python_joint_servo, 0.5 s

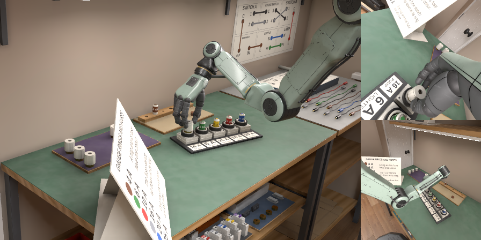R joints 22 24 86 40 -111 -84, 587 -76 87, 1 0 -100, 24 97 1, 36, tips 19 29 149, 31 83 150, 8 83 149, -13 48 80. Torso joints 724. Base. Camera -130 1282 723, 45 -81 -38, -86 -51 8
arm.servo_j([0.387, 0.421, 1.505, 0.698, -1.936, -1.467])
arm.gripper.move(0.036)
arm.move_thumb(0.019, 0.029, 0.149)
arm.move_index(0.031, 0.083, 0.150)
arm.move_middle(0.008, 0.083, 0.149)
arm.move_ring(-0.013, 0.048, 0.080)
torso.move(0.724)
base.move(0.000, 0.000, 0.000)

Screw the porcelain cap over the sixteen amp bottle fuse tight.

arm.servo_j([0.387, 0.422, 1.505, 0.698, -1.939, -1.466])
arm.gripper.move(0.027)
arm.move_thumb(0.019, 0.035, 0.149)
arm.move_index(0.031, 0.077, 0.150)
arm.move_middle(0.008, 0.079, 0.150)
arm.move_ring(-0.013, 0.048, 0.079)
